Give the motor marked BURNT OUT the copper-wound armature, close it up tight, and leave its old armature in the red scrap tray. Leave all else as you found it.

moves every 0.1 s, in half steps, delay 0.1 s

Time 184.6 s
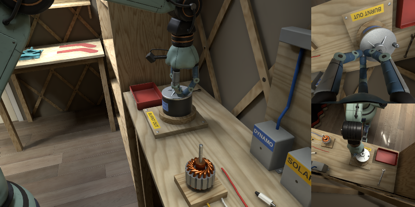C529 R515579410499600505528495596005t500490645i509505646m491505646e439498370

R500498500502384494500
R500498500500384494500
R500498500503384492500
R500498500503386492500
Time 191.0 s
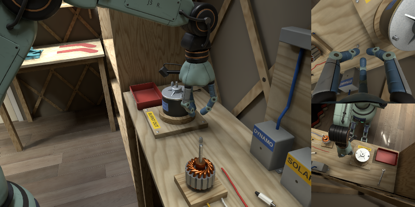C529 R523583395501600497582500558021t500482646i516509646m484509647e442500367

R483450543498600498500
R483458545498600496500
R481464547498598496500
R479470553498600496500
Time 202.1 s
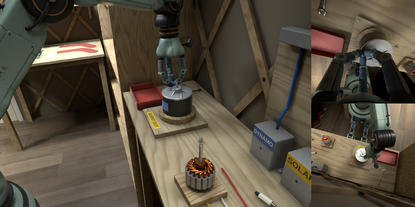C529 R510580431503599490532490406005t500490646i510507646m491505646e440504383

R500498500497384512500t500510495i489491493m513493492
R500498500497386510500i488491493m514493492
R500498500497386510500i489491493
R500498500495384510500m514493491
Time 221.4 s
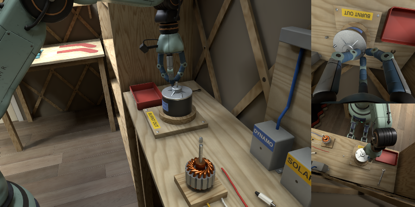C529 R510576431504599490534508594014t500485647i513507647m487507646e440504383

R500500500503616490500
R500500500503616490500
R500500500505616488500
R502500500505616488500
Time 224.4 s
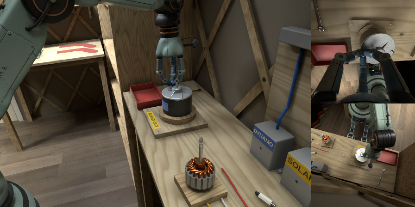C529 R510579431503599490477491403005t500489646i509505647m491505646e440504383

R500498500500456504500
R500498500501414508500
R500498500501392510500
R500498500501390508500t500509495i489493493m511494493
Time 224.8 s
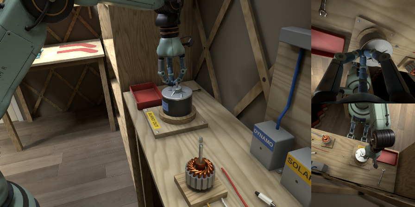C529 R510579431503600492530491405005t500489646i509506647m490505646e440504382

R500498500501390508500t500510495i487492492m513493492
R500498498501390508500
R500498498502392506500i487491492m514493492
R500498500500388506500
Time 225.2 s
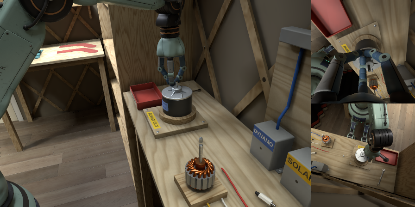C529 R510579431502600494585495448005t500490646i509506646m490505646e440503382

R500498500500388506500
R500498500500390506500
R500498500498392504500
R500498500498390504500
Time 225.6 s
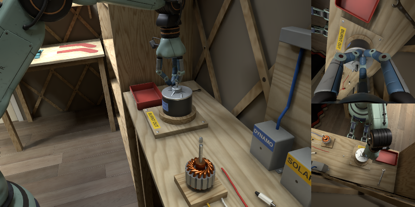C529 R510579431502600495592500538005t500489646i509505646m491505646e440503381

R500498500498390506500
R500498500498390506500
R500498500500390504500
R500498500500390504500
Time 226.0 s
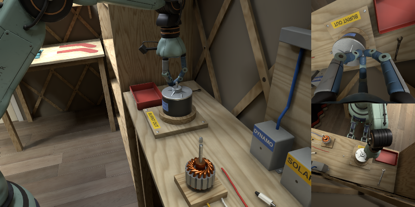C529 R510579431501600495544504590005t500489647i509505646m491505646e440503381

R500498500498388504500
R500498500498390504500
R500498500498390504500
R500498500498388504500
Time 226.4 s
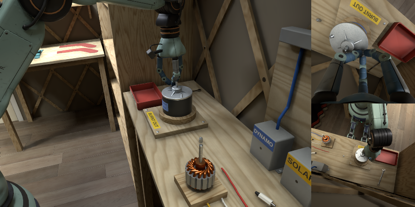C529 R510579431502600495454505589005t500489647i509505646m491505646e440503381

R500498500498390506500
R500498500498392506500
R500496500500388504500
R500494500500390504500
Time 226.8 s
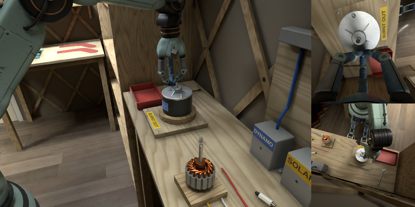C529 R510579431501600495403503526005t500489647i509505647m491505646e440503381

R500492500498390504500
R500496500498398504500
R500498500500436504500
hold
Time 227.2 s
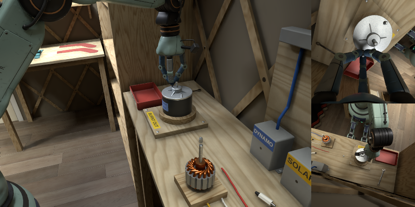C529 R510578431501600495409499459005t500489646i509505647m491505646e440503381

Rt500509495i490493493m511495493
Rt500508496i492494495m509496495
hold
hold
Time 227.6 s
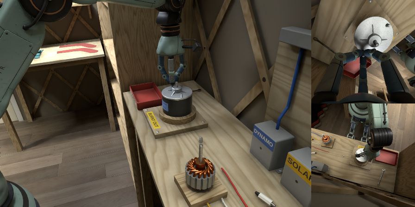C529 R510578431501600495409499458005t500489646i510505647m491505646e440503381

R500502500
hold
hold
hold
R500488500
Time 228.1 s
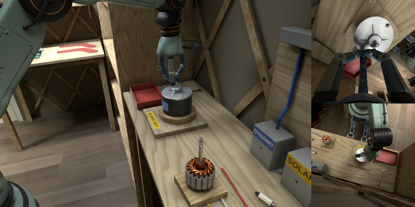C529 R510578431501600495409499458005t500489646i510505647m491505646e440503381

R500476500
R500466498500504498500
R503462492500510500500
R512466469502516500500
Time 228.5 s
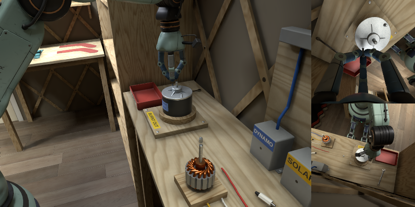C529 R510572430502600495408500460005t500489646i510505647m491505646e439502381

R524478443502520500500
R533488422502522500500
R538496410502524500500
R540506402502526500500
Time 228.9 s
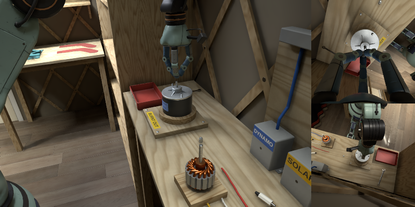C529 R515568417501600497403500474005t500489646i510505647m491505646e440500374

R539516400500526500500
R536532408500526498500
R536546414500526498500i490495495m509495495
R533560422502526500500
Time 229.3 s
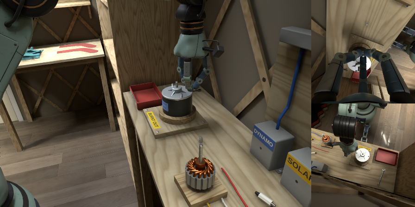C529 R523573396501600498400501494005t500489646i510505647m491505646e442500366

R531572430502526500500
R526578436500526500500
R524578443500524500500
R521570451502520500500t500509495i489493493m510494493
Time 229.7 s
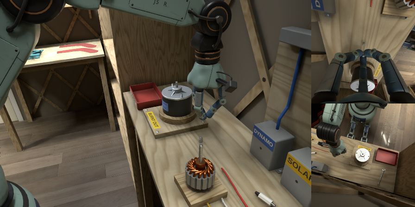C529 R530589381500600499401500513005t500489646i509506647m491505646e448504362

R517558461502516498500t500510495i487492493m512493493
R510544473500512498500t500507496i491494495m508495495
R505532484
R505526492500504500500
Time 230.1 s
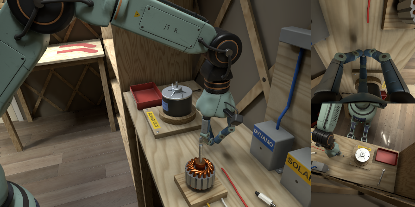C529 R533601373500600500403500524005t500489646i509505647m491505646e452507361

R502524496
R500526498
R500524500
R500514500
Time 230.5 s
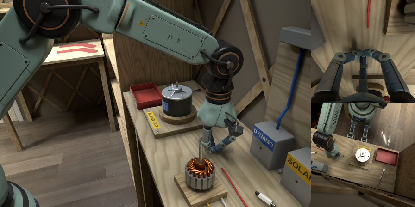C529 R533606373500600500403500525005t500489646i509505647m491505646e454508361

hold
Rt500508496i490495494m509495495
Rt500509496i489494494m511494494
Rt500507496i491495495m509495495
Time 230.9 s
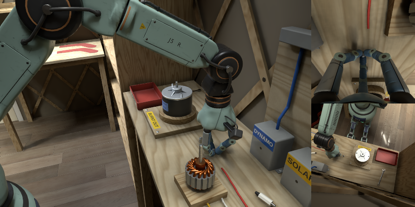C529 R533607373500600500403500525005t500489646i509505646m491505646e454509361

Rt500502499i497498499m503498499
Rt500499500i501500500m499501500
Rt500497500i503502500m497502500
Rt500495500i505503500m496503500
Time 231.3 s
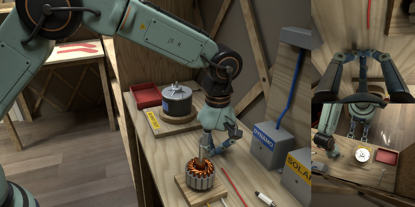C529 R533607373500600500403500525008t500488646i510506647m489506646e454509361

Rt500493500i507504500m494504500
Rt500495500i505503500m496503500
hold
hold
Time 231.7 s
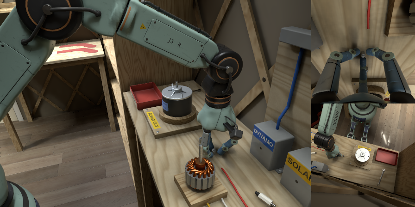C529 R533607373500600500403500525020t500482646i516509647m485509646e454509361

hold
R500482500t500493500i505503500m494503500
R500466500t500487501i511506500m489506501
R498458502
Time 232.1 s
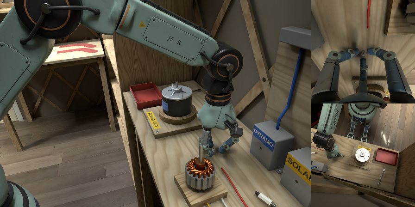C529 R533604373500600500403500525032t500475646i520512647m480512646e453507360

R498458504500502500500t500494500i507504500m493504500
R495454512500506500500
R490450523500510500500
R481440539500514502500
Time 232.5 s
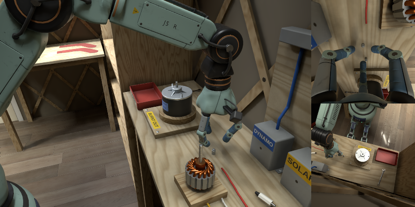C529 R532593375500600500404500529046t500469647i527516647m473516646e450504361

R477428551500520502500
R474424560500524500500
R470426566500524500500
R467438574500524502500
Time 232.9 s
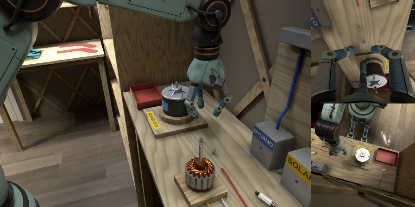C529 R526578388501600500411501545046t500469646i527516647m473516646e443500364

R465452584500526502500
R462470590500526502500
R460486590500524500500
R462496586502522500500
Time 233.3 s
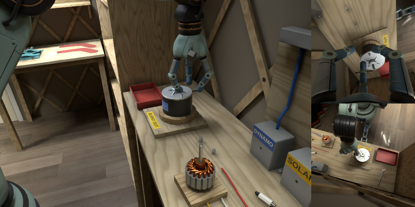C529 R518570407501600499421501561046t500469646i527516647m473516646e439498370

R467502576502518502500
R476510555502516502500
R486518533500512500500
R493528516500506500500
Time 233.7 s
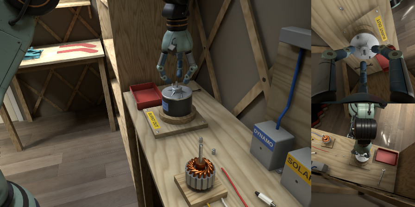C529 R513572420500600500429501570046t500469646i527516647m473516646e439499374

R498536506
R500536500
R500530498
R502516498
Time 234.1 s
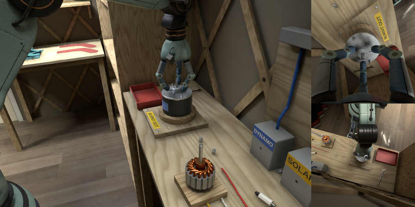C529 R513579420500600500429500571046t500469646i527516647m473516646e440500375

R500506500
hold
hold
Rt500505500i495498500m504498500
hold
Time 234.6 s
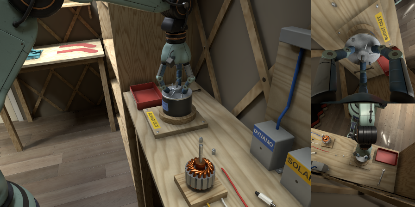C529 R513580420500600500429500571046t500469646i527516647m473516646e440500375

Rt500505500i496497500m504498500
Rt500505500i496497500m504498500
Rt500505500i496497500m504498500
Rt500505500i495497500m504498500
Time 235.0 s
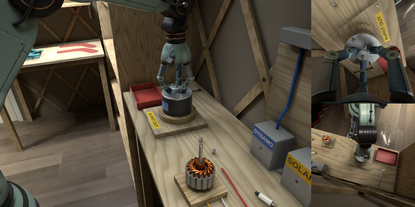C529 R513580420500600500429500571035t500475646i523513647m477513646e440500375

Rt500499500i495497500m504497500
Rt500499500i499500500m504497500
Rt500503499i496498498m502498499
Rt500510496i489494494m509495495
Rt500513495i485491492m513493493
hold
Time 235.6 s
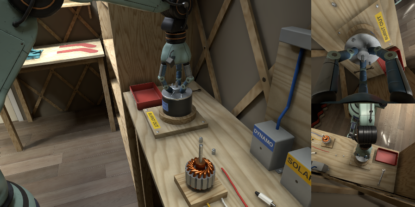C529 R513580420500600500429500571026t500479646i518511646m481511646e440500375

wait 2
R500480500
R500460500
R500452500
R500452498i485492493m513492494
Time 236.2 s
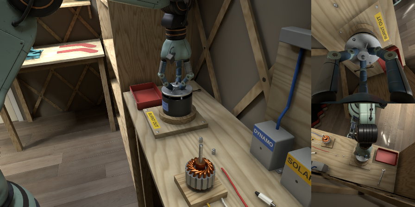C529 R513575420500600500429500571026t500479646i519511646m482511646e439500375

R498458494t500513495i483491492m515491493
R495466482t500514494i481490490m517490491
R489480455t500515493i481489490m519490490
R485492427
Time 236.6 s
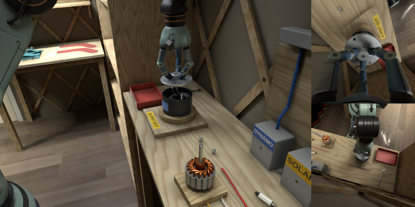C529 R512567419500600500429500571026t500479646i518511646m481510646e437498373

R480504409
R478518404
R480542411
R483562419
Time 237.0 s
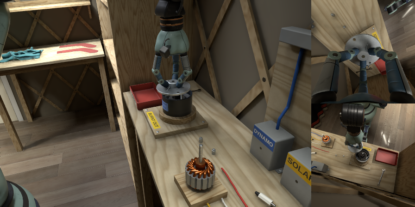C529 R508569398500600500429500571026t500480646i518511646m481511646e428490363

R486576433
R488584445
R489584453
R491578459
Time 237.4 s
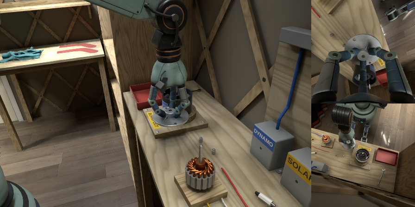C529 R504587384500600500429500570026t500480646i518511646m481511646e428490360

R494560470
R495546478m519491490
R497536488
R498530494
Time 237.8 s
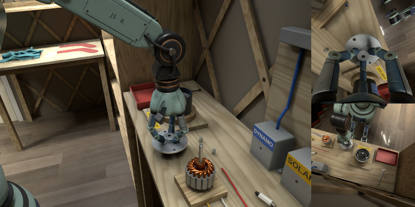C529 R503600378500600500429500570026t500480646i518511646m482511646e431491360

R500528498
R500524500
R498514500
R500504500500502498500
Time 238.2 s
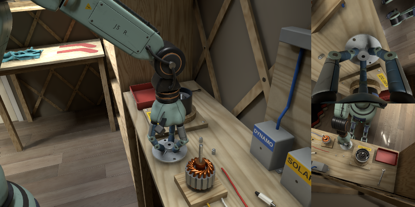C529 R503605377500600500429500570026t500480646i518511646m482511646e433493360

hold
R500498500500500500500
R500500500t500511495i485491493m515493493
Rt500504499i495497498m505498498
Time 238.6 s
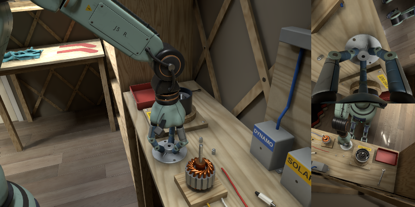C529 R503606377500600500429500571027t500479646i519512647m481511646e433492360

Rt500499500i501500500m499500500
Rt500497500i503502500m497501500
Rt500495500i504502500m496502500
Rt500490500i508504500m492505500
Rt500492500m494504500
Ri504502500m496502500
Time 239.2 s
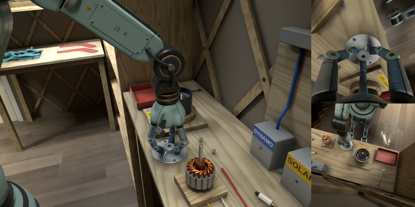C529 R503606377500600500429500571041t500471646i524515647m475515646e433492360

Rt500499500
hold
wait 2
R500480500
R500460500
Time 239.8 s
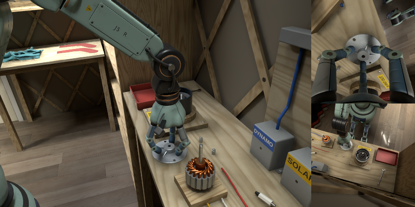C529 R503604377500600500429500571046t500469646i527516647m473516646e433492360

R500458500
R500468500
R500482500
R500494500
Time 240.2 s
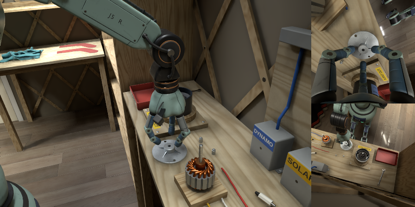C529 R503597377500600500429500571046t500469646i527516647m473516646e429490359

hold
R500500500
Ri501500500
Rt500492503i507503502m493504503
Rt500476505i521512504m479512505
Rt500460502i535520502m465520502
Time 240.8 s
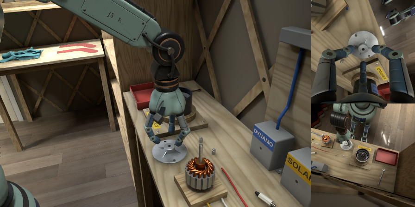C529 R503597377500600500429500571063t500460650i534519649m466520649e429490359

Rt500462498i537521498m464521498
Rt500472495m474515495
Ri513508496
hold
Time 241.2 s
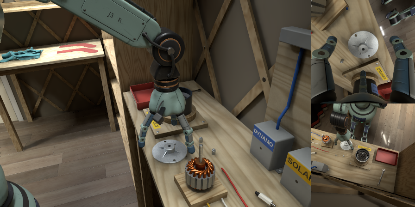C529 R503597377500600500429500571142t500420647i569540648m431540647e429490359

hold
hold
R502484504500508500500t500506501i495497500m505497500
R503468512500522500500t500514500i490494500m511494500
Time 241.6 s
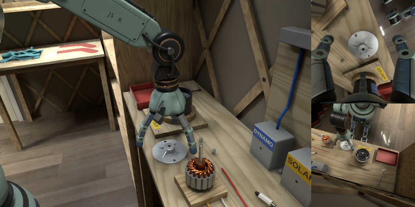C529 R503596377500600500431500572142t500419647i570541647m430540647e429490359

R504452524500542500500i490494500m510494500
R508442535500562502500t500509500i491494500m510494500
R509432545502580502500t500505500i491494500m510494500
R511430551502590500500t500504500i490494500m510494500
